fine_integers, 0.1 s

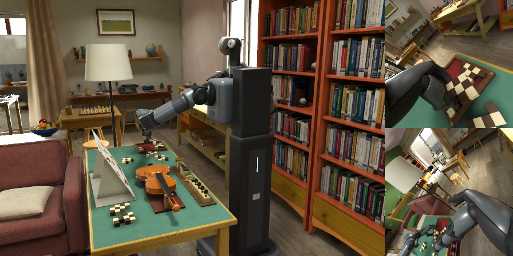R 518 -130 462, -10 94 -33, 95 0 -30, 96, tips 17 -13 122, 29 106 124, 6 107 125, -18 107 121. L 544 363 82, -1 0 -100, -91 41 1, 36, tips 17 -21 124, 26 -74 125, 6 -74 124, -13 -42 57. Camera -1361 962 661, 87 -43 -25, -45 -89 -2
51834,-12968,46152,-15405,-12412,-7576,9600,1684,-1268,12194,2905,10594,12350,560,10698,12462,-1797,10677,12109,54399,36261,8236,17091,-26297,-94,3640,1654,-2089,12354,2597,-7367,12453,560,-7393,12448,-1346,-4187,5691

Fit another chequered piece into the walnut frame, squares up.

51836,-13024,46139,-15384,-12411,-7574,9600,1682,-1267,12195,2905,10593,12350,560,10697,12462,-1797,10676,12109,59657,33342,8219,18845,-25217,-81,2192,1777,-3531,12093,2506,-6656,12334,560,-6689,12308,-1324,-4111,5755
